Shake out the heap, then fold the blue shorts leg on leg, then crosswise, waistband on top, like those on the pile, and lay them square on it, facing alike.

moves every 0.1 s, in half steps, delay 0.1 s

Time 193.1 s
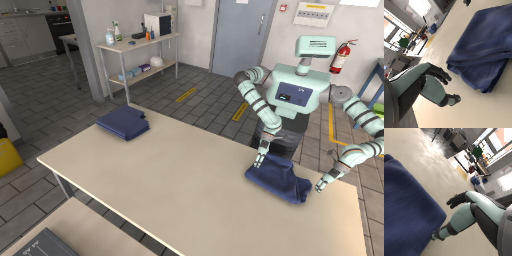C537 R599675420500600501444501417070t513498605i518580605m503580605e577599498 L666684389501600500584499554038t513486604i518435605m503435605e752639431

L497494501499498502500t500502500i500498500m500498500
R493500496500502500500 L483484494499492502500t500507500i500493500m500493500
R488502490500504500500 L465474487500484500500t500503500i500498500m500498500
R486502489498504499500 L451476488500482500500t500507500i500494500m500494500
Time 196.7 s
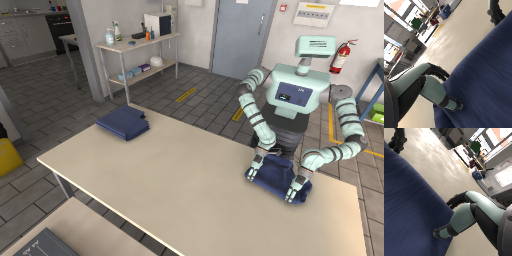C537 R594694413500600500439500421063t513501604i518577605m503577605e582615493 L631694385500600500562500578063t513498605i518422605m503422605e715647429

R501500503 L501504503
R501500503 L501504503
R499502502 Lt500501499
L501502503
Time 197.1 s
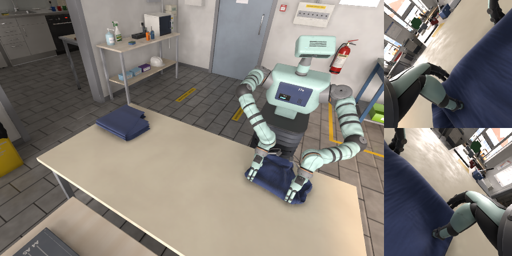C537 R594695413500600500439500421064t513501604i518577605m503577605e582615493 L630695385500600500562500578063t512498605i518422605m503422605e715648429

R501500503 Lt501502499
R501500503 L501502503
Rt500501500m500499500 L501504503t501497501i500502501
R501500503t500509500i500495500m500497500 Lt501490501i500507501m500503500
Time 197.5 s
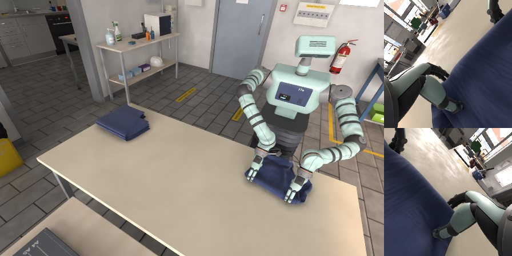C537 R594695413500600500439500421064t513501604i518577605m503577605e582615493 L630696385500600500562499578064t512499604i518422605m503422605e715648429

Rt500502500i500498500m500498500 Lt501483500i500511500m500505499
R499500502t500508500i500495500m500497500 L502504501t502477498i500515499m500507499
R497502501t501517499i500490500m500493500 Lm500507499
R497504501t501520499i500488500 Lt501485498m500506500
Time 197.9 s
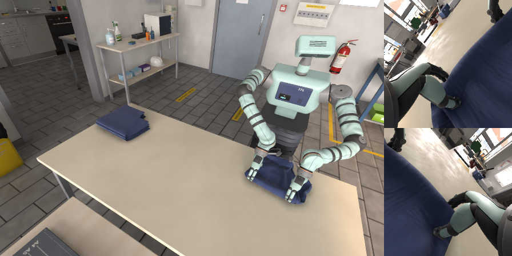C537 R594695413500600500439500421054t513507604i518572605m503574605e582616493 L630695385501600500562499578040t512485604i518435605m503429604e715648429

Rt500514499i500492499m500494499 Lt501492499i500505499m500506500
R499504502i500494499m500494499 Lt501496500i500503500
Rt500504500i500497500m500496500 Lt501498500i500502500
Rt500499500i500501500m500500501 Lt500503501i500497501m500499501
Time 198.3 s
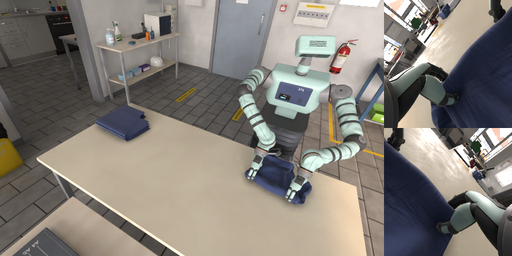C537 R594695413500600500439500421037t513516604i518564605m503566604e582616493 L630695385500600500562500578034t513482603i518437605m503434604e714648429

Rt500493501i500506501m500504501 Lt500509501i500493500m500496501
Rt500492500i500507500m500505500 Lt500510501i500492500m500495501
Rt500491500i500507500m500504500 Lt500511501i500494500m500495500
Rt500492500i500503500 L503504502t500511500m500498500
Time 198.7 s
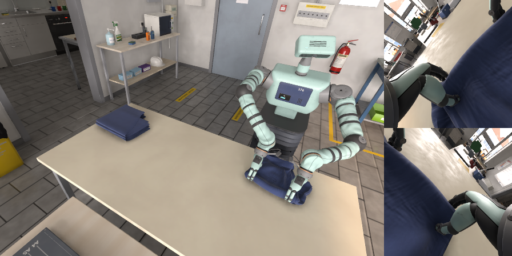C537 R594695413500600500439500421047t513511604i518571605m503571605e582616493 L630695385500600500562499578045t512487604i518429605m503429605e714648429

Rt500492500 Lt501511500i500499500
Rt500493500
R501504503t500501500 L503502502t501499500i500501500
Rt501511500i500495500m500497500 Lt501489500i500505500m500503500
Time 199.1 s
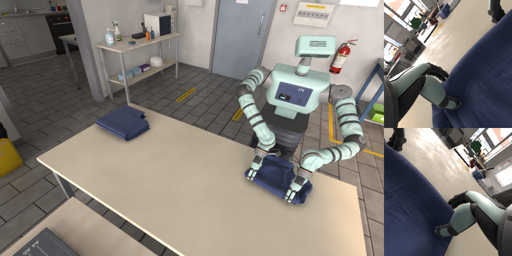C537 R594695413500600500439500421053t512507604i518572606m503572605e582616493 L630695385501600500562499578053t513494604i518428605m503428605e715648429

Rt501521497i500489499m500494499 Lt501480498i499511499m500506499
Rt501501500i500500499m500499500 Lt502472495i499516498m500508498
Rt501510499i500494500m500496500 L500504500t501478496i500512499m500507499
R498506499t501515498i500490499m500493500 Lt501488498m500506500
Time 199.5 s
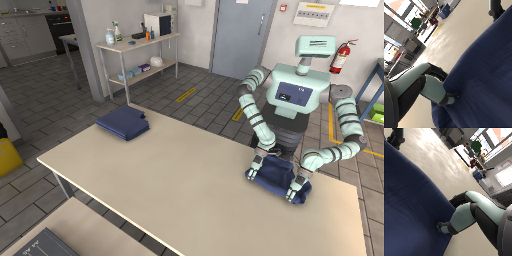C537 R594695413500600500439500421041t513515604i518568605m503569605e582616493 L631695385500600500562500578024t513475602i517440604m503435604e715648429

Rt501512498i500491499m500493499 Lt500497500i500502500
Rt501508499i500496499 Lt500499501
Rt501502500m500499500 Lt500500501i500501500
Rt500498501i500502501m500501501 Lt500505501i500498500m500499500
Rt500493501i500504501m500502501 Lt500510501i500495500m500497500
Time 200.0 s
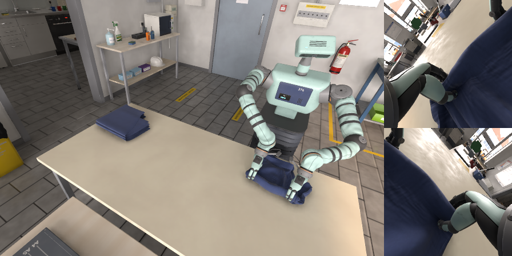C537 R594695413500600500439500421029t513521603i518561604m503563605e582616492 L630695385500600500562500578023t513475603i517440605m503438605e715648429

Rt500492501i500504501m500502500 Lt500512501i500495500m500496500
Rt500491501i500503500m500502500 Lt500512501i500496500
Rt500491501 Lt500512501i500497501
Rt500491501 Lt500511501i500499501
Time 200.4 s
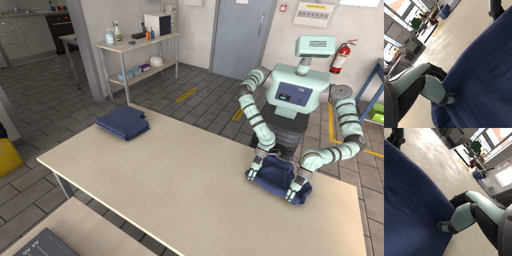C537 R594695413500600500439500421036t513517604i518565605m503565605e582616492 L630695385500600500562500578036t513482604i518434605m503434605e715648429

Rt500491501 Lt500510501
Rt500501500i500498500m500499500 Lt500501501
Rt501509499i500494499m500497499 Lt501488499i500506499m500503500
Rt501518497i499489499m500494499 Lt502476495i500513497m500507499
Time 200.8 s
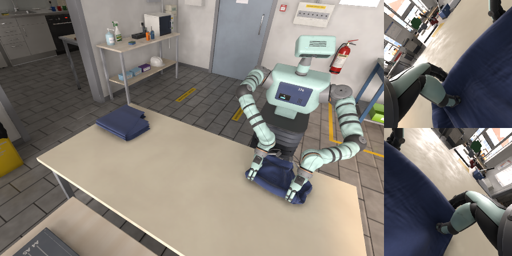C537 R594695413500600500439500421038t512515604i518565605m503565605e582616492 L630695385500600500562500578041t513487605i517434606m503434605e715648429

Rt502522495i499487497m500493498 Lt503467490i500520495m500510498
Rt503529490i499482495m500490497 Lt504466487i499521494m500512497
R497506501t503523492m500490498 Lt502477491i499516496
R499506502t501511496i500492498m500494499 Lt501487496i499512497m500506499
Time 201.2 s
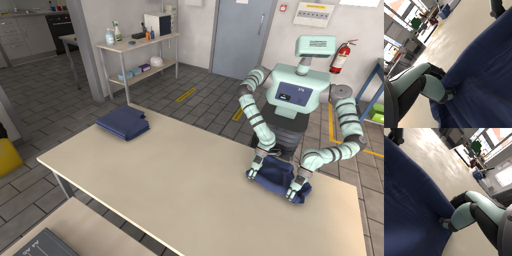C537 R594696413500600500439500421009t514533601i517553603m503557603e582616492 L630695385500600500562500578013t514468601i517443604m503442604e715648429

Rt500503500i500496500m500498501 Lt500494499i500508499m500503500
Rt500500501i500498501 Lt500497500i500506499
R499506502t500498502i500499501m500499501 Lt500499500i500505499m500502500
Rt499497501 Lt500501501i500504500
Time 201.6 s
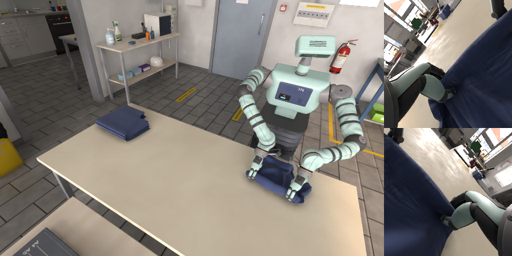C537 R594696413500600500439500421010t514533602i517555605m503556604e582616492 L630695385500600500562500578015t513469602i517442605m503442605e715648429

Rt499496502 Lt500502501i500503500m500502500
Ri500499500 Lt500502501
Rt499493502i501500500m500500501 Lt500504501i500502499m500502500
Rt499494502 Lt499506502i501501500
Rt499498501i500497499m500499500 Lt500496499i500506498m501503499
Rt500503500i500494499m500497499 L502502501t501486496i500513497m501506498
R500506504t500502500 Lt502478491i499518494m501509497
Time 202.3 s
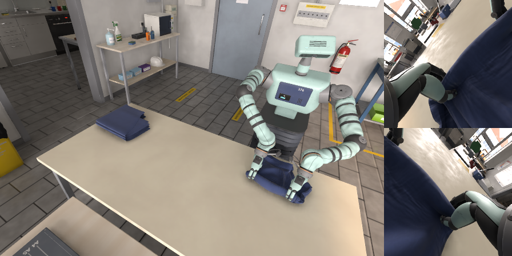C537 R594696413500600500439500421011t514532602i518555605m503556605e582616492 L630695385500600500562500578016t513472603i518443605m504443605e715648429

Rt501509497i499490497m500495498 L502504501t504471485i499523491m500511495
Rt502519492i499484494m500491497 Lt504470483i499523490m500512495
Rt503527485i499478490m501488495 Lt504471483i500523490
Rt504528484i499478490m501488495 Lt504471484
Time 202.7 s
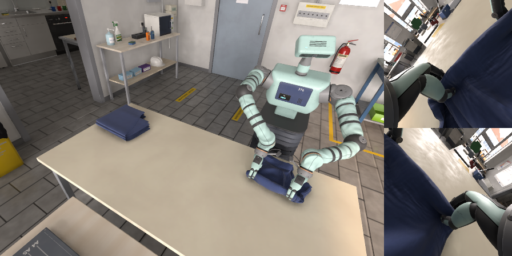C537 R594696413500600500439500421006t514534602i517552604m503553605e582616492 L630695385500600500562500578009t514468602i518446604m504445604e715648429

Rt504529483i500477490m501488495 L501504498m500511496
Lt504470483i499524490m500512496
Rt504529482i499477489m500488495
Ri500476489m500488495
Rt504530482 Lt504469482i498524489m501512495
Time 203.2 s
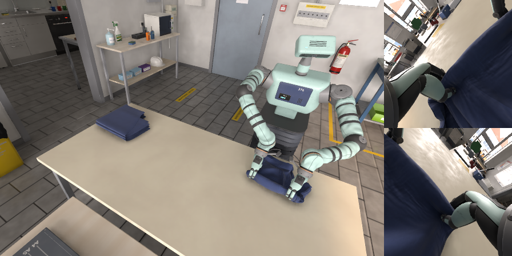C537 R594696413500600500439500421005t514535602i517551605m504552605e582616492 L630695385500600500562500578009t514468602i519447605m503446605e715648429

Rm500487494 Li497524489
Ri499476488 Lm500512495
Ri499475488 L503504499
Lt504468482
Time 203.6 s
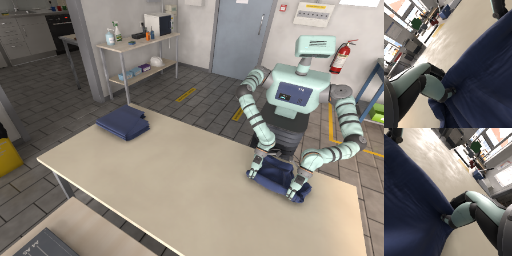C537 R594696413500600500439500421004t514535602i518551605m505552605e582616492 L630695385500600500562500578009t514468602i518447605m503446605e715648429

L501504498
R499502502t504531481 L501500498m501512495
R500490504 L503490502i499525489
R503472507 L506474506
R509450513m500487494 L508452510t504467481m500513495
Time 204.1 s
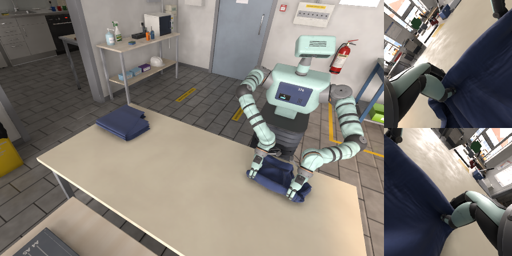C537 R594694413500600500439500421004t514535602i517551605m505552605e581614493 L631694386500600500562500578009t514469603i518447605m504447605e716647429

R511436519502500501500 L513438518i499525488
R515434524 L517436525
R518438528m499487494 L518438528t505466480i499525488m501513494
R518442531 L521440530
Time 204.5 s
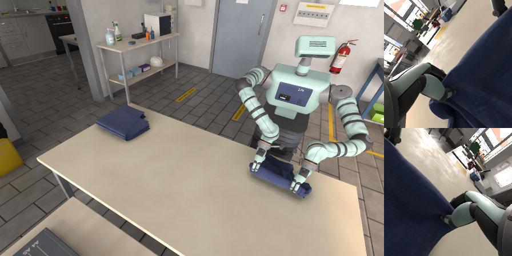C537 R597681417499600500439500421004t514535602i517551605m505551605e579602495 L633682389500600500562500578009t513469603i517448605m503448605e721642427

R520444532500498500500i499475487 L523442534
R522448536 L524446537501498498500
R523450538 L525448540
R523450538501498498500 L525448542500498500500t504465479
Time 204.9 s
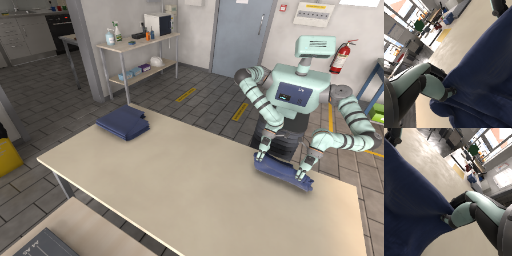C537 R602670424499600500440499420004t514535603i517551605m504551605e577592500 L638670397500600500562500579009t514469603i518448605m504448605e727637425

R525452540 L525448542500498500500
R523452538 L523448541
R521450537502498501500 L523448541501498498500
R520450539 L524450544501496498500
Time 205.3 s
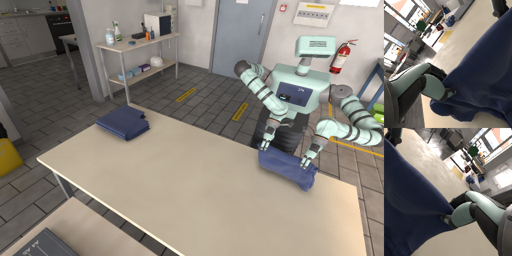C537 R607659432500600500440500420004t514535603i517551605m504551605e577583504 L644659405500600499561500579009t514469603i518448605m504448605e732631424

R519452541501498498500 L522450547
R518452542501496498500 L520450546502496501500
R515454543500496500500 L517452547
R513454542500496500500 L516452549501496498500
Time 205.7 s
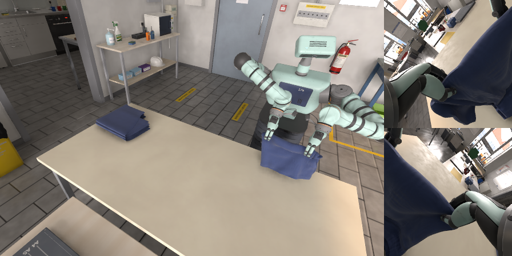C537 R611649441500600500443500418004t514535603i517551605m504551605e576576511 L649649415499600500558500581009t514469603i518448605m504448605e735622423

R513452542 L516450549501496498500
R512450541502496501500 L516448546500496500500
R510448537 L514446545500496500500
R508444536501496498500 L512444541501496498500
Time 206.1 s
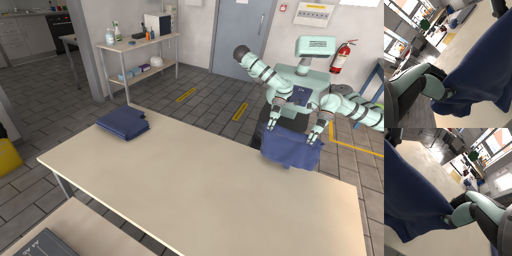C537 R614639450499600500445500416004t514535603i517551605m504551605e575569518 L652639425500600499556501583009t513469603i518448605m504448605e735611423

R506442532501494498500 L508442539501496498500
R505442529 L508442536501494498500
R503444525500496500500 L506444532
R501454520500496500500 L504454527500496500500
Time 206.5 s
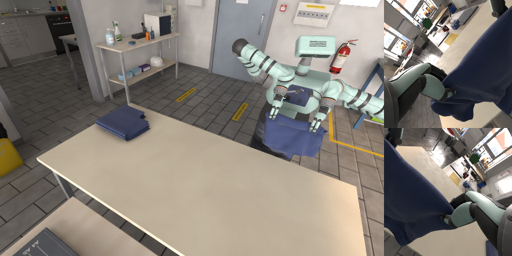C537 R615627456500600500448500415004t514535603i517551605m503551605e574563527 L654627433501600500553500585009t513469603i518448605m505448605e734598425

R500468514 L503468518
R500484507 L502482508
L501492503
hold
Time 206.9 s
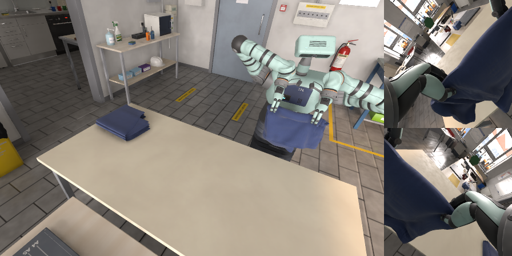C537 R615622458500600500449500414004t514535603i517551605m503551605e573562529 L654621436500600500552500586009t513469603i518448605m505448605e733594426

hold
hold
hold
R501496506
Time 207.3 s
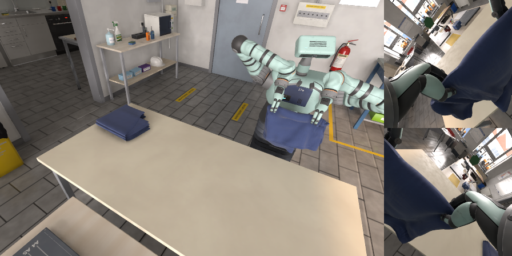C537 R615622458500600501449500414004t514535603i517551605m503551605e574562529 L654621436501600500552500586009t513469604i518448605m505448605e733594426

hold
hold
hold
hold
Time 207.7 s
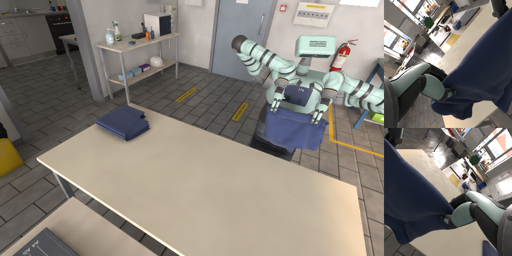C537 R615622459500600501449500414004t514535603i517551605m503551605e573562529 L654621436500600500552500586009t513469604i518448605m505448605e733594426

hold
B500498500
B500493500
B501487500
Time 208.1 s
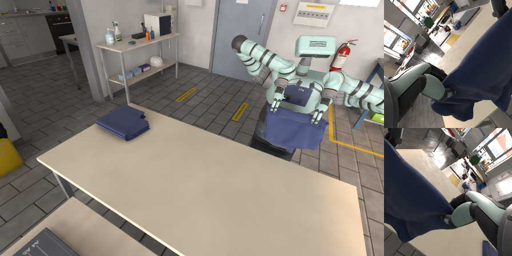C537 R615622459500600501449500414004t514535603i517551605m503551605e572562530 L654622436500600500552500586009t513469604i518448605m505448605e732594427

B502480500
B502474500
B502468500
B502463499
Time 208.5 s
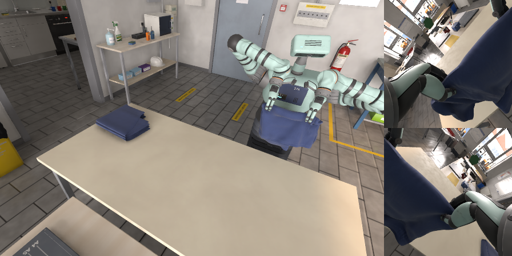C537 R606622463500600501449500414004t514535603i517551605m503551605e562562535 L645622440500600500552500586009t513469604i518448605m505448605e721594432

B502458499
B503453500
B504448500
B504444499
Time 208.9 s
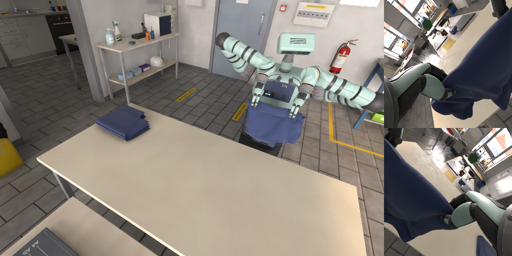C537 R589622472500600501449500414004t514535603i517551605m503551605e544562545 L628621449500600500552500586009t513469604i518448605m505448605e703594441

B504440499
B504437500
B504434500
B504432499
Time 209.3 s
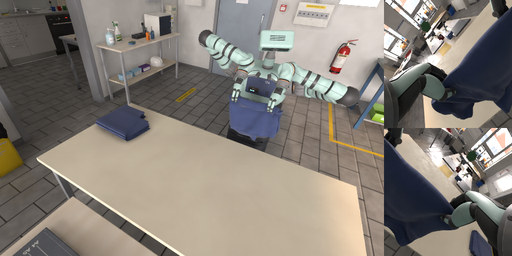C537 R564622484500600501449500414004t514535603i517551605m503551605e519562557 L603622461500600500552500585009t513469604i518448605m505448605e678594453

B504431499
B505430499
B505429499
B505428500
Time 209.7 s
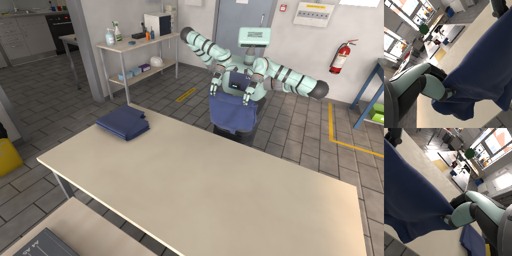C537 R536622499500600501449500414004t514535603i517551605m503551605e491562572 L575621476500600500552500585009t513469604i518448605m505448605e650594467

B504429500
B504430499
B504432499
B505435499
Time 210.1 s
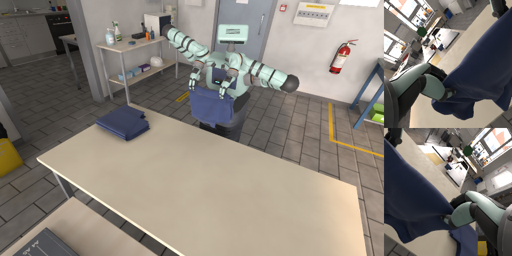C537 R507622514500600501449500414004t514535603i517551605m503551605e463562586 L546621491501600500552500585009t513469604i518448605m505448605e622594482

B504437499
B504441500
B504445500
B503448499
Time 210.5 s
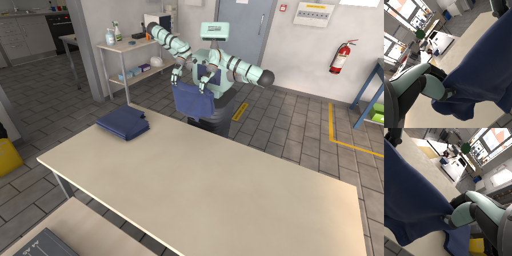C537 R482622526500600501448500414004t514535603i517551605m503551605e439562598 L521621503501600500552500585009t513469604i518448605m505448605e598594494

B503453499
B503458500
B502463500
B502469500
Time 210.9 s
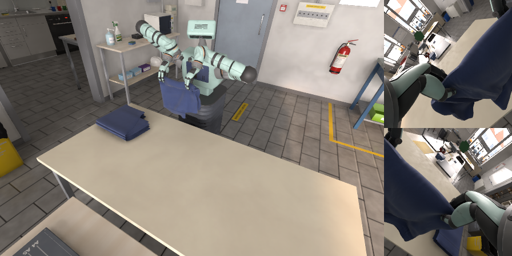C537 R464622536500600500448500414004t514535603i517551605m503551605e422562608 L503621513501600500553500585009t513469604i518448605m505448605e580594503

B502475500
B501481500
B501487500
B501493500
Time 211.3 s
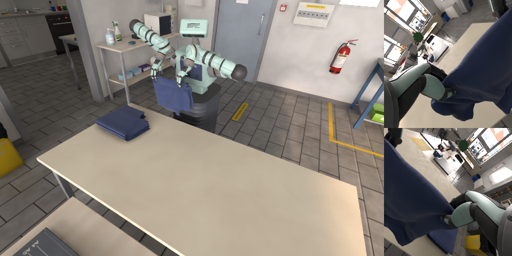C537 R455622541500600501448500414004t514535603i517551605m503551605e414562612 L494622517501600500553500585009t513469604i518448605m505448605e573594507

hold
hold
R504496500
hold
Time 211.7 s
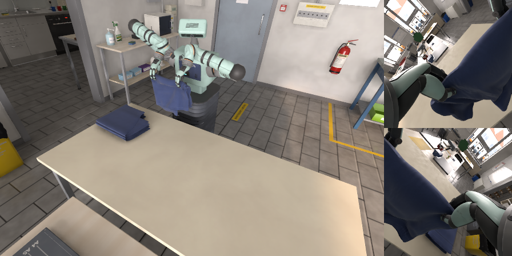C537 R454622541500600501448500414004t514535603i517551605m503551605e413562612 L493622517501600500553500585009t513469604i518448605m505448605e572594507

hold
hold
hold
hold
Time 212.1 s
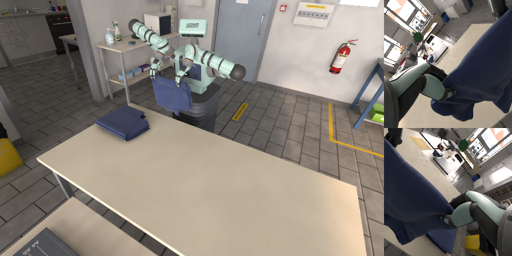C537 R454622541500600501448500414004t514535603i517551605m503551605e413562612 L493621517501600500553500585009t513469604i518448605m505448605e572594507

hold
hold
B500498500
B500491500
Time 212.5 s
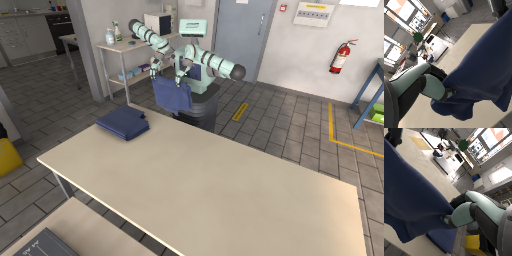C537 R454622541500600501448500414004t514535603i517551605m503551605e413562612 L493622517500600500553500585009t513469604i518448605m505448605e572594507

B500479500
B500467500
B500456500
B500447500
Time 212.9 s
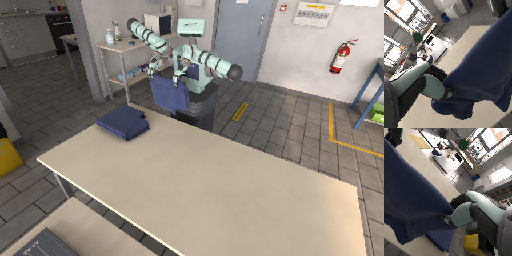C537 R446622546499600501448500414004t514535603i517551605m503551605e401562620 L485622522500600500553500585009t513469604i518448605m505448605e559593514

B500441501
B500439501
B500439500
B500442500
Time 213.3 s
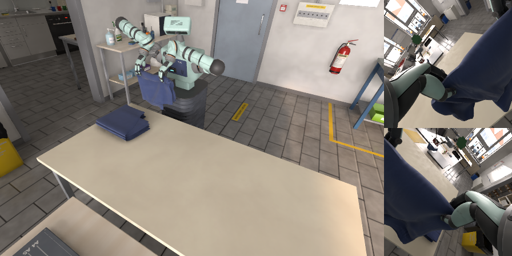C537 R422622560500600501448500414004t514535603i517551605m503551605e379562633 L461621537501600500552500585009t513469604i518448605m505448605e537594528

B500448500
B500457500
B500468500
B500480500
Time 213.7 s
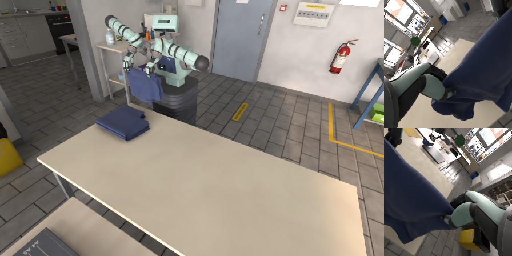C537 R403622572500600500448500414004t514535603i517551605m503551605e362562642 L442621548501600500552500585009t513469604i518448605m505448605e521594538

hold
hold
hold
hold
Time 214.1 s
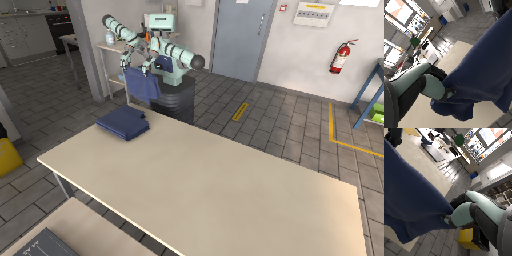C537 R402622572500600501448500414004t514535603i517551605m503551605e361562643 L441622549500600500552500585009t513469604i518448605m505448605e519594539

hold
hold
hold
hold
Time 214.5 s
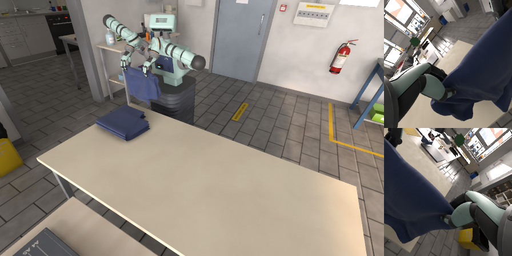C537 R401622573500600501448500414004t514535603i517551605m503551605e360562643 L440621549501600500552500585009t513469604i518448605m505448605e519594539

hold
hold
hold
hold
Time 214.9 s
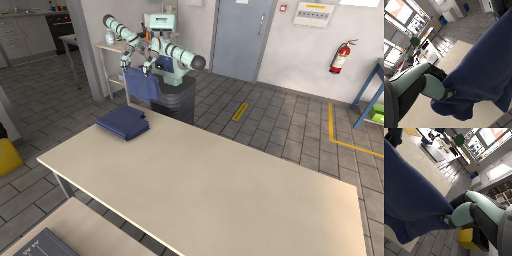C537 R401622572500600501448500414004t514535603i517551605m503551605e360562643 L441622549500600500552500585009t513469604i518448605m505448605e519594539

hold
hold
hold
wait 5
R497506498 L497506498
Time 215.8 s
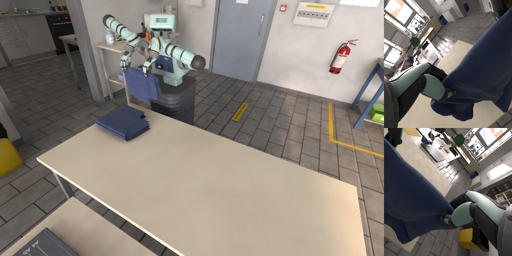C537 R401622572500600501448500414004t514535603i517551605m503551605e360562643 L440622549501600500552500585009t513469604i518448605m505448605e519594539

R492516490 L494516491
R487528482 L489528484
R485536476 L486534477
R484538473498498499500 L486538474
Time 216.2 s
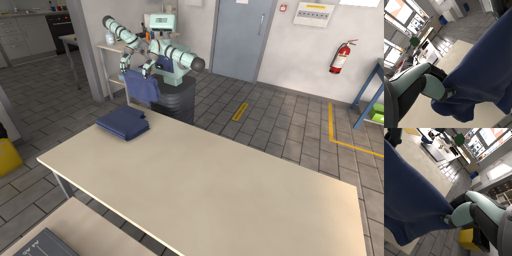C537 R399627569500600501448501414004t514535603i517551605m503551605e359565640 L439627546501600500552500585009t513469604i518448605m505448605e518599537

R483536475 L486538474499498502500
R483536475 L485536476
R483536475 L485534476
R483534475 L483534475e487550494
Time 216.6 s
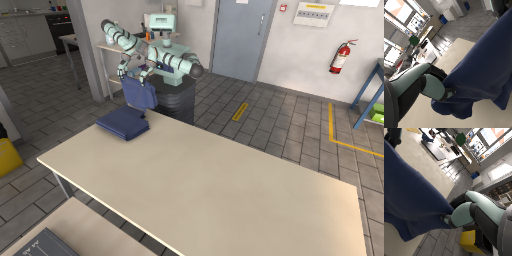C537 R395636562500600501449501414004t514535603i517551605m503551605e358571635 L435636540500600500552500586009t513469604i518448605m505448605e517608536

R482534472 L482534472e486550496
R481534471 L481534471
R481534471 L481534471
R482534472 L482532472
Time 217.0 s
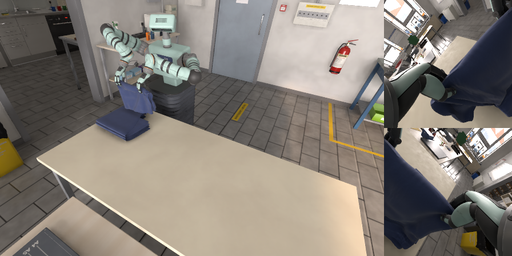C537 R391644556500600501449501414004t514535603i517551605m503551605e357577630 L431644533500600500552500586009t513469604i518448605m505448605e514617535

R482532472 L483532470
R482532472 L481532471
R480532473 L481532471
R481532471 L482532472
